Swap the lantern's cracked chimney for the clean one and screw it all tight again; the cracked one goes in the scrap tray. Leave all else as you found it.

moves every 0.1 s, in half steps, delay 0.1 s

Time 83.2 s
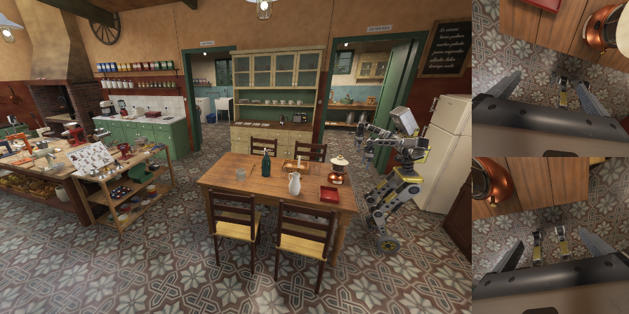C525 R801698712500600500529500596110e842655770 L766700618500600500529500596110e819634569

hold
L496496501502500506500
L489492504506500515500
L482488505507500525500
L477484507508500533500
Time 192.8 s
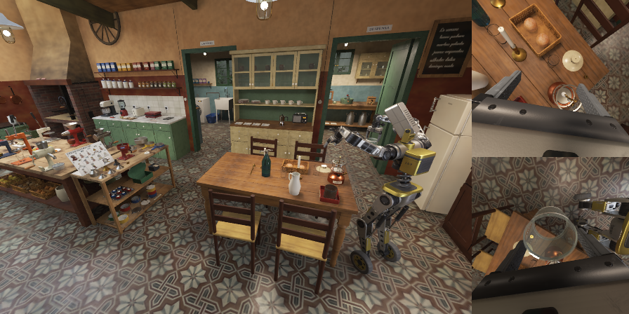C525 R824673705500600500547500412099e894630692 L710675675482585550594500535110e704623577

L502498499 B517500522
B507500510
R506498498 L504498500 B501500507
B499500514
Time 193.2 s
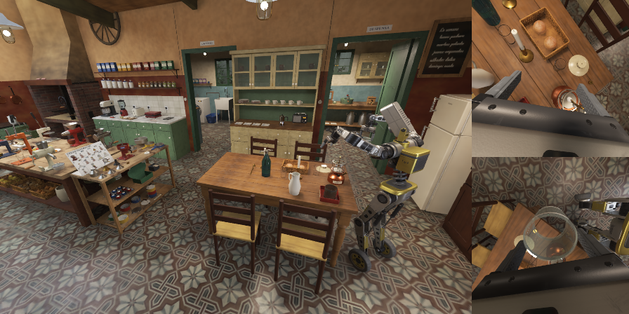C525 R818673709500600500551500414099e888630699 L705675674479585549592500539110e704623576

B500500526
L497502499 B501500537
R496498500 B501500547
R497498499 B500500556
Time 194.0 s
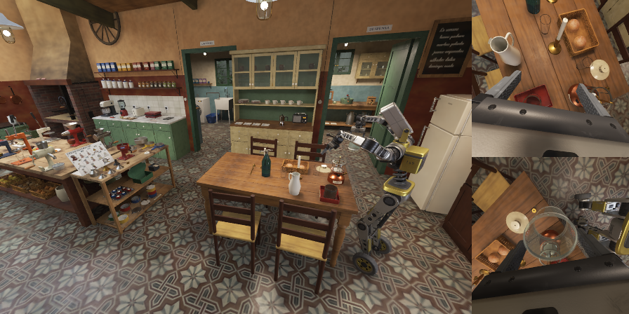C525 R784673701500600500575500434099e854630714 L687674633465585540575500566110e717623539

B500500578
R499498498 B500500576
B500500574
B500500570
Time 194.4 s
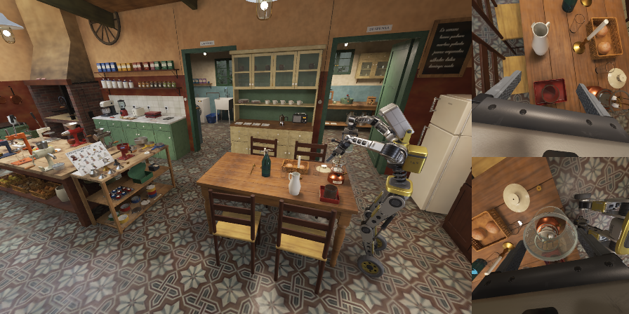C525 R761673689500600500589500454099e826630718 L683674600457585531558500581110e733623516

B500500564
B500500556
R501500502 B500500548
L501500502 B500500538
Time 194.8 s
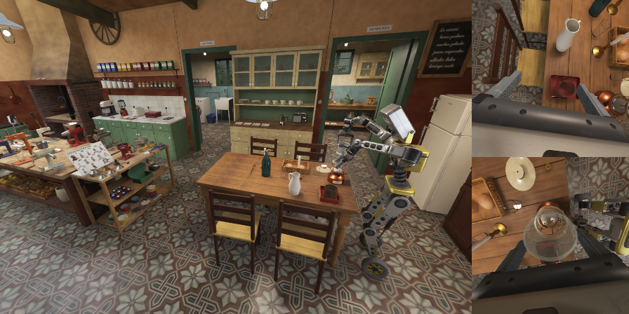C525 R746673676500600500595500470099e805630716 L685674575452585523543500590110e750623501

B500500527
R503498501 L499500503 B500500516
R503498503 L499500503
hold
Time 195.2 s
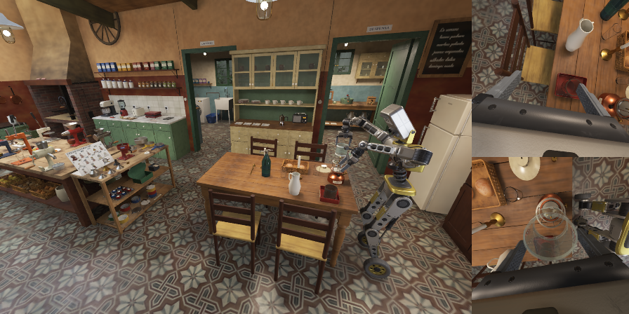C525 R742673672500600500597500475099e799630715 L687675568451585520538500593110e755623498

L501500502
hold
hold
R504530505
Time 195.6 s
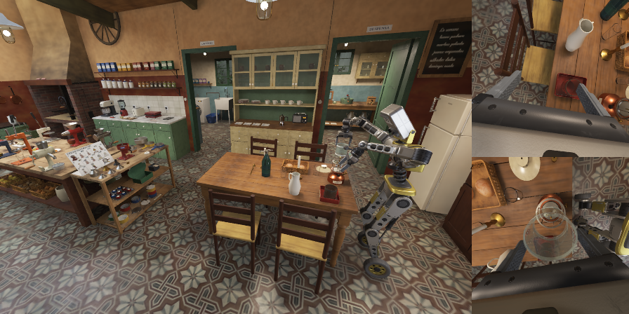C525 R742673672500600500597500475099e799630715 L687675568451585520538500593110e755623498

R506562511
R506580511
R504580505
R503566501
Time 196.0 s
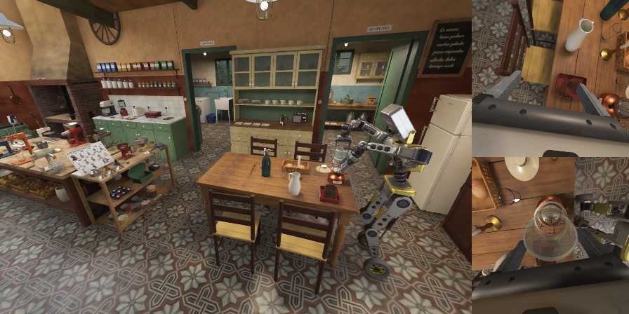C525 R743689674500600500597500475099e800637719 L687675568451585520538500593110e755623498

R500550500
R500548500
R500556500e497518503
R500564500e494520502
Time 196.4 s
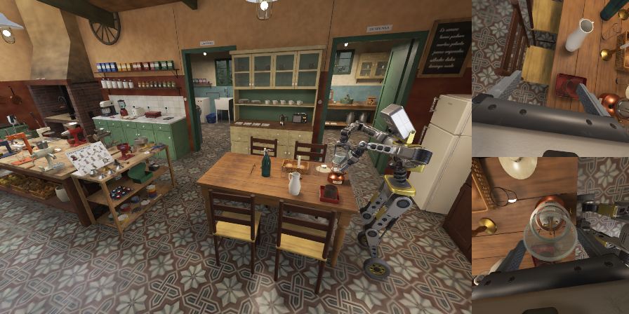C525 R743701674500600500597500475099e799642720 L687675568451585520538500593110e755623498

R500568500e492524501
R502558499
R502542499
R500528500
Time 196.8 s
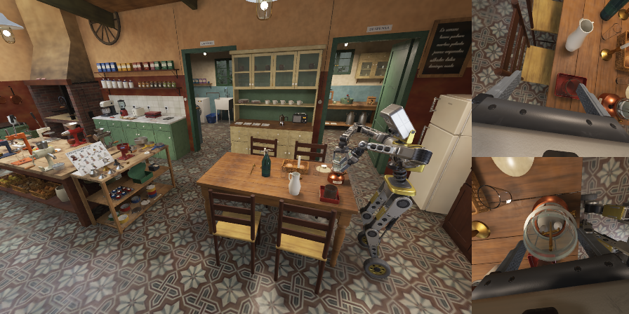C525 R743714674500600500597500475099e798647720 L687675568451585520538500593110e755623498

R500520500
R499510498
hold
R500502500
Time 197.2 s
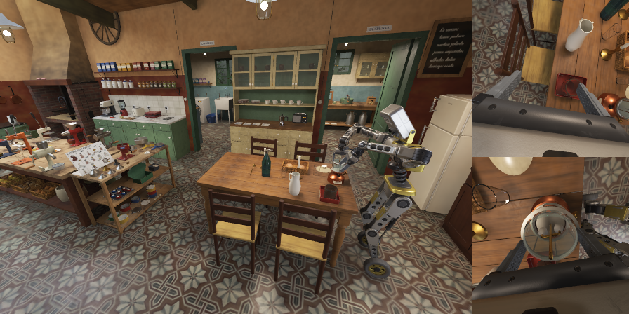C525 R743716674500600500597500475099e797648720 L687675568451585520538500593110e755623498

hold
R500500500
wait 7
R500498500500500500511
R500500500
hold
hold
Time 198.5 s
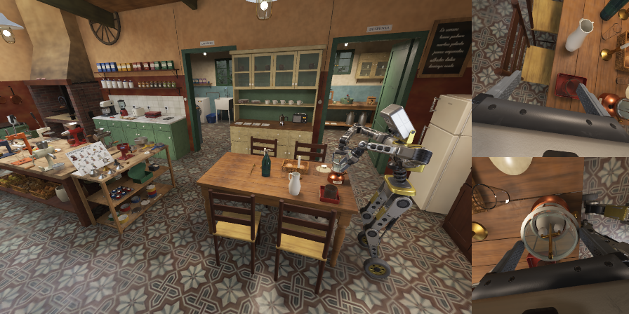C525 R743716674500600500597500475110e797648720 L687674568451585520538500593110e755623498

hold
hold
R500472500
R500442500
R500426500
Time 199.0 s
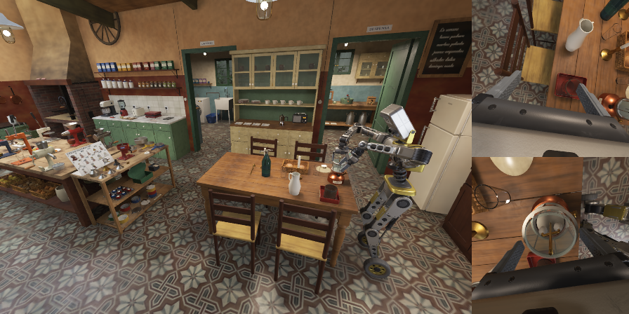C525 R743710674500600500597500475110e798646720 L687675568451585520538500593110e755623498

R500426504500500500470
R498442522
R497464544
R495484572
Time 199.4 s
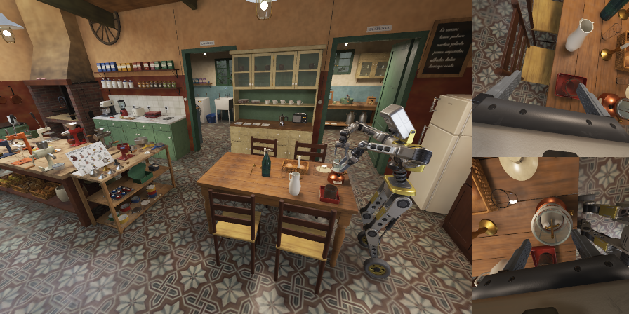C525 R743698679500600500597500475080e802642721 L687675568451585520538500593110e755623498

R494498592
R493512601e536510516
R493520599
R494528596
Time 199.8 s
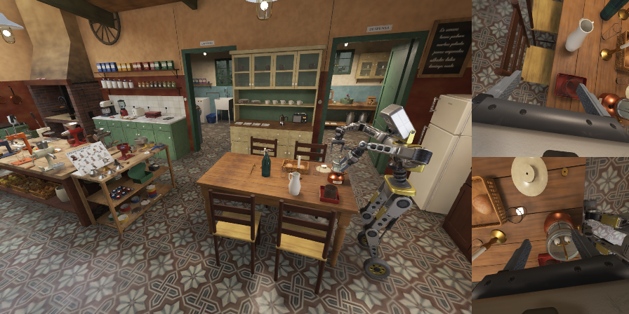C525 R741699700500600500597500475080e809644725 L687675568451585520538500593110e755623498

R495540594
R493550588
R493556582
R494566575
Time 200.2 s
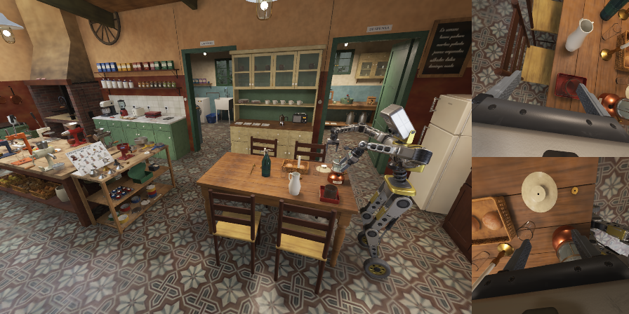C525 R740709719500600500597500475080e812650726 L687674568451585520538500593110e755623498

R496574568
R497582559
R497586548e481528496
R497592537
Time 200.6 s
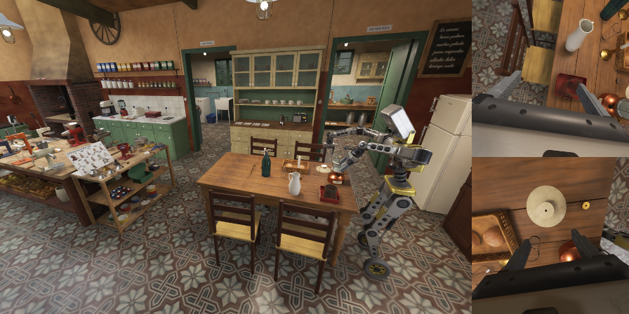C525 R739727733500600500597500475080e809657726 L687674568451585520538500593110e755623498

R496594529
R499594520
R499588513
R498570507
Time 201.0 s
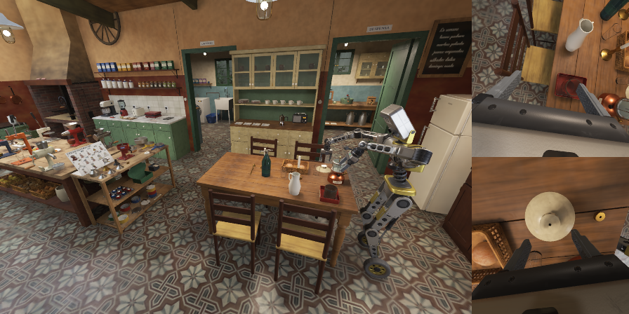C525 R739748738500600500597500475080e805666724 L687674568451585520538500593110e755623498

R499546503
R500522500
hold
hold
